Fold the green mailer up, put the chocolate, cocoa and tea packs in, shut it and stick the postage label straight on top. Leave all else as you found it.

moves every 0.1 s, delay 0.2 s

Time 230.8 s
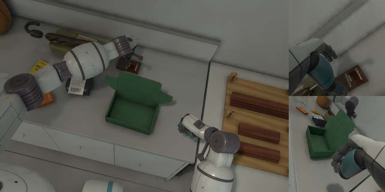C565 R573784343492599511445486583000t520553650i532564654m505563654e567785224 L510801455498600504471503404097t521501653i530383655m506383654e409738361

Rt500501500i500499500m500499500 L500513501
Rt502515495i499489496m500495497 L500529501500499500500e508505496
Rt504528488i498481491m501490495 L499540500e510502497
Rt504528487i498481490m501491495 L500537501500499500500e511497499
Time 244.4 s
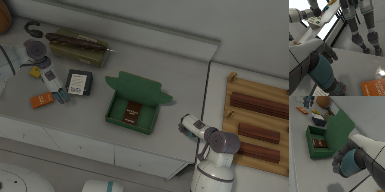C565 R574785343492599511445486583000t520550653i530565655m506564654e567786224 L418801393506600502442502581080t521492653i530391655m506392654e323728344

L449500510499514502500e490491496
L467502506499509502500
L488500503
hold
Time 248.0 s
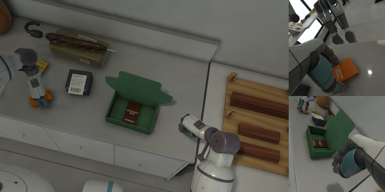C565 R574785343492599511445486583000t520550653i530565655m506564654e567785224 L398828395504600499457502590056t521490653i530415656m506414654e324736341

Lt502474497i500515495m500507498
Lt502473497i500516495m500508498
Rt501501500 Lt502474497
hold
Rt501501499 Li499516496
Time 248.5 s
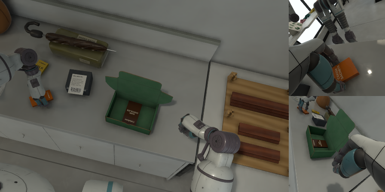C565 R574785343492599511445486583000t520550653i530564655m506564654e567785224 L398828395503600500457501590052t521489653i530416655m506416654e324735341

Rt501502499 L500499499
L500480499499499500500
L501459500499497500500
L504446501500493499500e483476497
L510449497500488499500e483478496
L524460496500486499500e490487498
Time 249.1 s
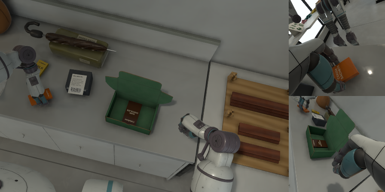C565 R574784343492599511445486583000t520550652i530564655m506564654e567785224 L398816395503600500454502589052t521488653i529416655m506416654e320730340

L539474494500486499500e501496502
L548488492500486499500e508503505
L552494493500485499500e512506506
L554500491500485498500e514509507
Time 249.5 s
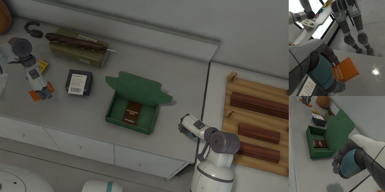C565 R574784343492599511445486583000t520550652i530564655m506564654e567785224 L410802393504600502437501578052t521488653i529416655m506416654e319726341

L554501491501485498500e515509508
L554500491501485498500e516508508
L553500491501486499500e518508509
L554500491502486498500e520507509
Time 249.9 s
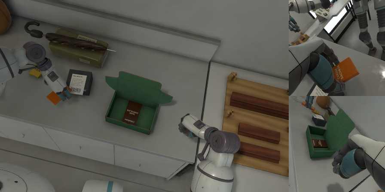C565 R574785343492599511445486583000t520550652i530564655m506564654e567785224 L433801391504600503422501562052t521488653i529416655m506416654e325730345

L554501491502485498500e521507509
L554500492501485498500e523506510
L554500491501486498500
L554501491501488499500
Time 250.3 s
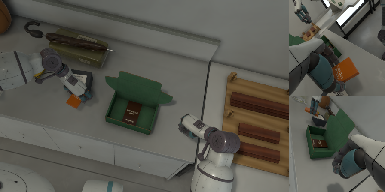C565 R574784343492599511445486583000t520550652i530564655m506564654e567785224 L455801388504600506410501544052t521488653i529416655m506416654e335732350

L554500491501490499500
L554500492e538504514
L554500492501498499500e542503514
L554500492e545503512
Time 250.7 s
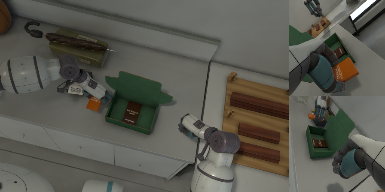C565 R574785343492599511445486583000t520550652i530564655m506564654e567785224 L478801385504600506404502529052t521488653i529416655m506416654e350734356

L554501491e546504510
L554500492e547504508
L550500492e545504506
L531499495e528501503
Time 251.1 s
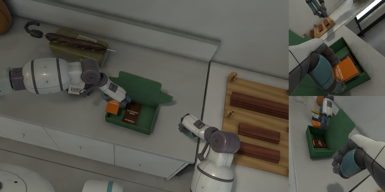C565 R574784343492599511445486583000t520550652i530564655m506564654e567785224 L501801382504600507404502528052t521488653i529416655m506416654e370736361

L511500498
hold
hold
hold
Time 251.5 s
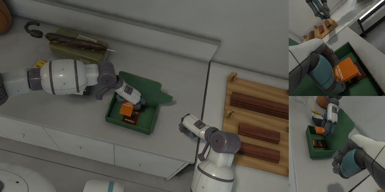C565 R574785343492599511445486583000t520550652i530564655m506564654e567785224 L512801381504600507404502528052t521488653i529416655m506416654e377736362

L509517499
L516535497501500499500
L514544496
L506540500e510518492
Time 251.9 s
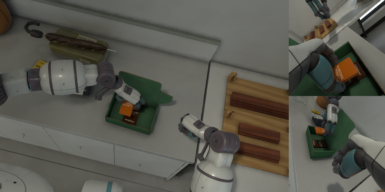C565 R573784343492599511445486583000t520550652i530564655m506564654e567785224 L514805381504600507404502528052t521488653i529416655m506416654e380740361

L501533500e506514494
L499525500t501481499i500512497m500506498e503512494
L499514499t500493500i500504499m500502499e501507496
L500504500t500501500i500499500m500499500
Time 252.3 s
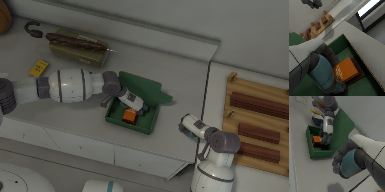C565 R574785343492599511445486583000t520550652i530564655m506564654e567785224 L517821380505600508404503528052t521488653i529416655m506416654e384747358

L500501500
L500501500500501500500i500499500m500499500
L500500500t500501500i500499500m500499500
Lt500502500i500497500m500497500
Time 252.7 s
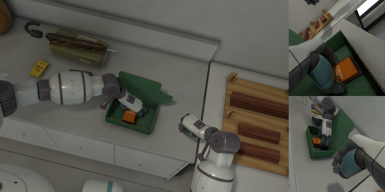C565 R574785343492599511445486583000t520550652i530564655m506564654e567785224 L517824380505600508404503529056t521491653i529414655m506414654e384748357

Lt500505500i500492500m500492500
Lt500506500i500487499m500485500
Lt500504500i500485499m500485500
Lt501500500
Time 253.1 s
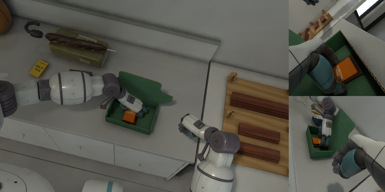C565 R574785343492599511445486583000t520550652i530564655m506564654e567785224 L517824380505600508404503529065t521494653i529408655m506408654e384748357

Lt501498500
Lt500497500
Lt500497500
Lt500497500
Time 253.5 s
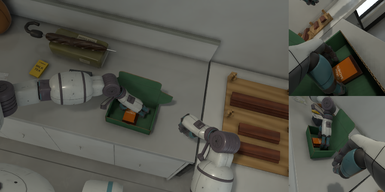C565 R574785343492599511445486583000t520550652i530564655m506564654e567785224 L517823380505600508404503529077t521493653i530396654m506396654e384748357

Lt500497500
Lt500496500
hold
Lt500497500
L499500500
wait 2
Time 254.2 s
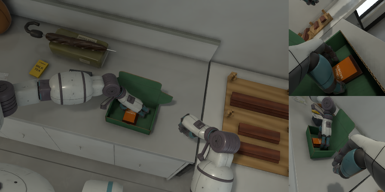C565 R574785343492599511445486583000t520550652i530564655m506564654e567785224 L517823380505600508404503529073t522489653i530396654m506396654e384748357

hold
L500477499t500503500i500497500m500497500
L497455499i500496500m500496500
L489445502t500503500e482472513
L477455503t500502500e475475510
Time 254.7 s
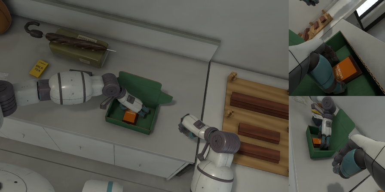C565 R574785343492599511445486583000t520550652i530564655m506564654e567785224 L517817380505600508404503529075t522490653i530394654m506394654e381744359

L463470508e464483504
L452485512e456490497
L446496514e453495492
L445499515e454496490
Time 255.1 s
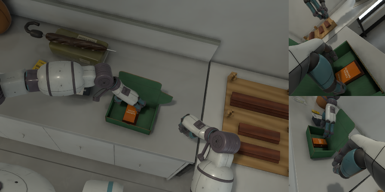C565 R574785343492599511445486583000t520550652i530564655m506564654e567786224 L505801382505599509404503529080t521492653i530392654m505392654e367736361

L445500515e455495488
L446501514e457496487
L446500514e458495486
L446501514e460495485
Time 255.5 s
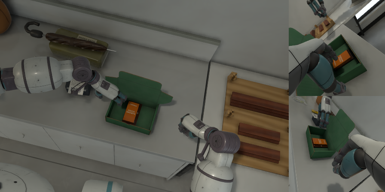C565 R574785343492599511445486583000t520550652i530564655m506564654e567785224 L481800387506599509404503529080t521492653i530392654m505392654e347734355

L446501515e462494484
L447500517e466493483
L448501520e471494485
L450500525499501501500e477494488
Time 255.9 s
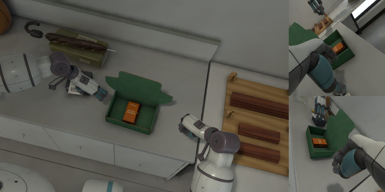C565 R574784343492599511445486583000t520550652i530564655m506564654e567786224 L458800393506599509404503529080t521492653i530392654m505392654e331732347

L453502530498502501500e485496492
L456500535499502501500e491495496
L458501536499502501500e496496499
L458501536499502501500e499496501
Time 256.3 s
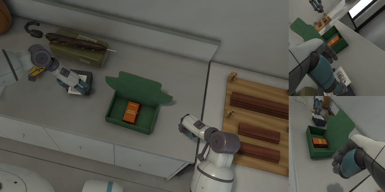C565 R574784343492599511445486583000t520550652i530564655m506564654e567785224 L437800403506600507405504531080t521492653i530392654m505392654e323730343

L458500537499503501500e501496503
L457500537e504496505
L457502536499502502500e506496506
L458500537500502502500e510495508
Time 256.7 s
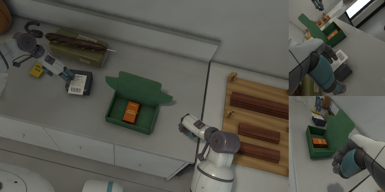C565 R574785343492599511445486583000t520550652i530564655m506564654e567786224 L418801418506600505406504535080t521492653i530392654m505392654e323729343

L458502536499503502500e513496510
L458502536e517495513
L458501536499502502500e521494515
L461499535500502501500e525493516
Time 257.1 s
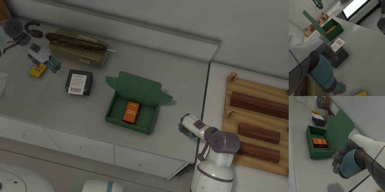C565 R574785343492599511445486583000t520550652i530564655m506564654e567785224 L399801432505600503408504538080t521492653i530392654m505392654e328727348

L476501521e518496511
L492501508500501502500e507498505
Le501499502
hold
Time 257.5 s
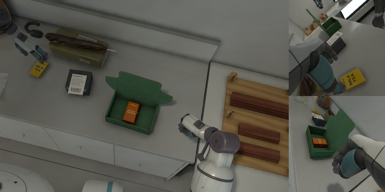C565 R574785343492599511445486583000t520550652i530564655m506564654e567785224 L386801443506600502409505540080t521492653i530392654m505392654e335725352

L501501500
L500516499
L500533497500500501500
L500539497
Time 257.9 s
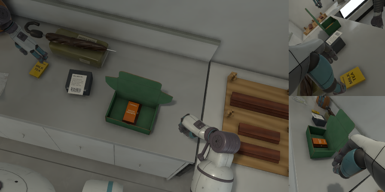C565 R574784343492599511445486583000t520550652i530564655m506564654e567785224 L386802443504600502409503541080t521492653i530392654m505392654e336727352

L500536498501500501500
L500533498e513511500
L500530498e513509501
L500525500
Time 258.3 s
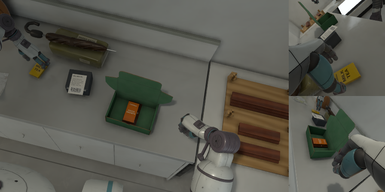C565 R574785343492599511445486583000t520550652i530564655m506564654e567785224 L386818442503600502409502541080t521492653i530392654m505392654e341734352

L500524499
L500513500
hold
L499503500t499495500i500505500m500503500
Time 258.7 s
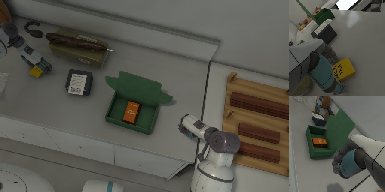C565 R574785343492599511445486583000t520550652i530564655m506564654e567785224 L386828442503600503409502541080t522493653i530392654m505392654e346737353

L499503500t499494500i500506500m500505500
Lt500494500i500506500
Lt500494500i500506500m500505500
Li500506500m500505500
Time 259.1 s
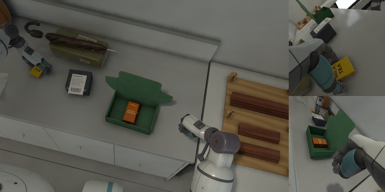C565 R574785343492599511445486583000t520550652i530564655m506564654e567785224 L386828442502600503409501541075t521491653i530397654m506395654e346737353

Lt500494500m500505500
Lt500494500i500505500m500505500
Lt500494500i500505500m500505500
Lt500494500m500505500
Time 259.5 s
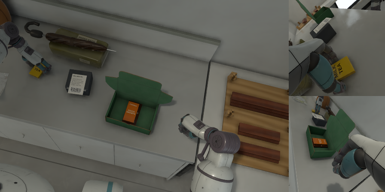C565 R574785343492599511445486583000t520550652i530564655m506564654e567785224 L386828442502600503409501541069t521490653i529401654m506401654e346737353

Lt500493500i500505500m500505500
Lm500505500
Lt500493500i500505500m500505500
Lm500505500
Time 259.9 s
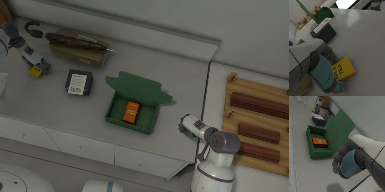C565 R574785343492599511445486583000t520550652i530564655m506564654e567785224 L386828442502600503409501541062t521488653i529405654m506407654e346737353

Lt500493500i500504500m500505500
Lt500498500i501504500m500499500
Li501505500
Lm500499499
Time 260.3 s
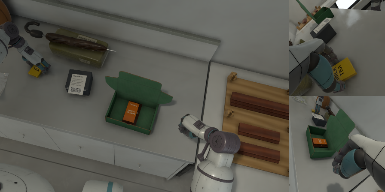C565 R574785343492599511445486583000t520550652i530564655m506564654e567785224 L386828442502600503409501541057t521487653i529408654m506411655e346737353

Li500505500
Li500505500
Li500502500
Lt501489500i500505499m500502500
Lt501481499i500510498m500505499
Lt502474497i499514496m500507498
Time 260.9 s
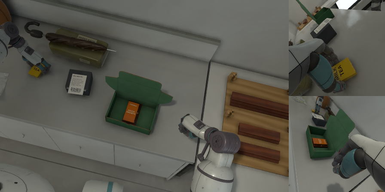C565 R574785343492599511445486583000t520550652i530564655m506564654e567785224 L386828442503600503409502541056t521487653i530411655m506410654e346737353

Li499513497
Lt502475497i499514497m501507499
Li500514497
hold
hold
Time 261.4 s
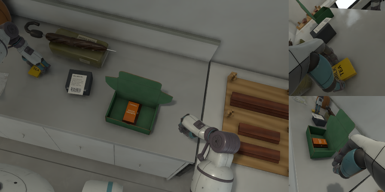C565 R574785343492599511445486583000t520550652i530564655m506564654e567785224 L386828442502600503409501541052t521485653i530413654m506412654e346737353

L501480499
L502458499
L504442498500499499500e468475495
L509447492500498499500e469477493
L521461481500497499500e470485489
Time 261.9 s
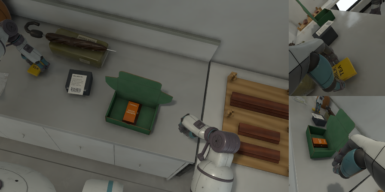C565 R574784343492599511445486583000t520550652i530564655m506564654e567785224 L386816442502600503409501541052t521484653i530412654m506412655e337731351

L533474473e475493487
L540488468500498499500e481500487
L542498465500498498500e485504489
L543500465501497498500e489504491
